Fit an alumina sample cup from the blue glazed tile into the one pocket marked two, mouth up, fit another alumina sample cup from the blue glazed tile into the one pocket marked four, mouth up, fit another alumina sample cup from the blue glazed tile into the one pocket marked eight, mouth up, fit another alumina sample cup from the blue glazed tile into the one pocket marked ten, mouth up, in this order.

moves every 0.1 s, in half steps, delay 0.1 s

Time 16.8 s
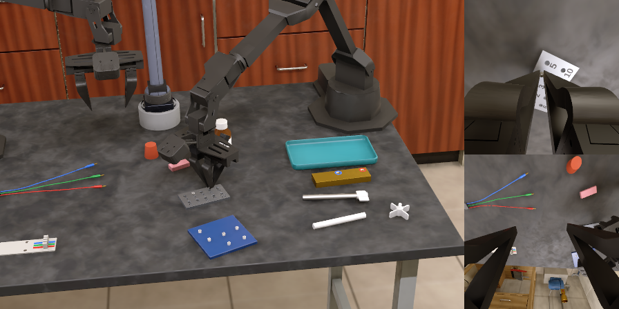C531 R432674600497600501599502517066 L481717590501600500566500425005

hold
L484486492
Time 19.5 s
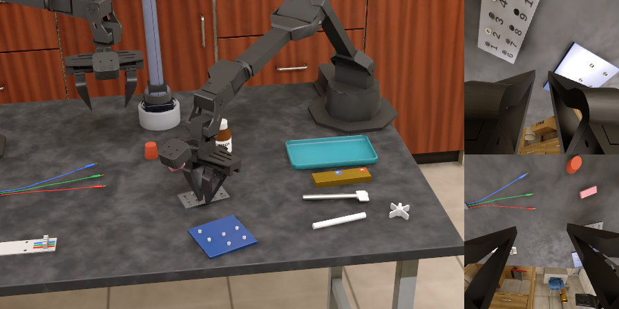C531 R432674600497600501599502517066 L479710564490599488573499432017

L491494428484488515500
L490494447487490512500
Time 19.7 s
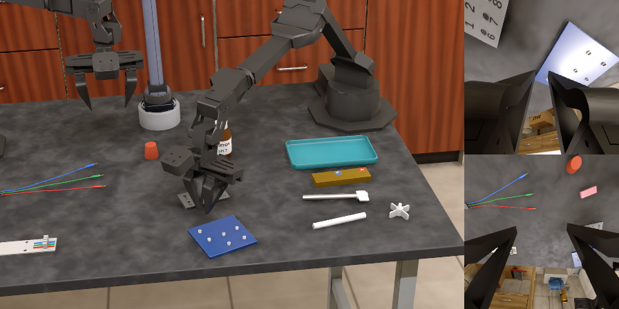C531 R432674600497600501599502517066 L479712557487598483576499435017

L491492462489494511500
L491486473
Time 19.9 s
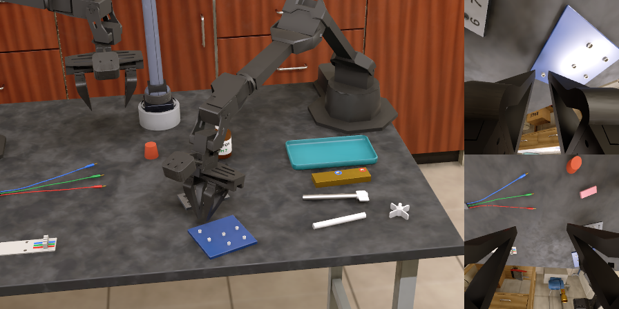C531 R432674600497600501599502517066 L479713554486597481577499436017

L493482478
hold
